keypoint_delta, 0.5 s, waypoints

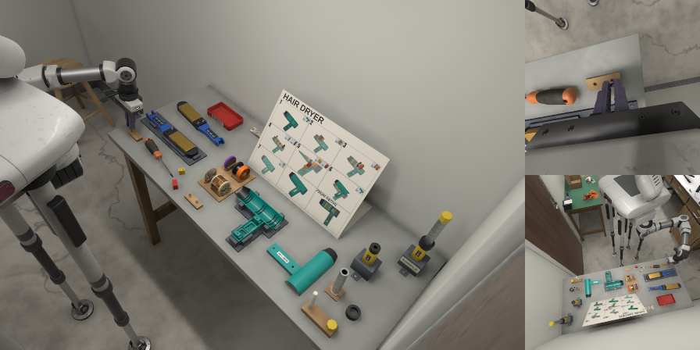R -427 977 1082, -10 99 -9, -69 0 72, 8. Base. Camera 1021, 5 75 66, 100 -7 0

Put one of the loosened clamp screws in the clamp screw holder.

R500509500497501503503501497 B500500500
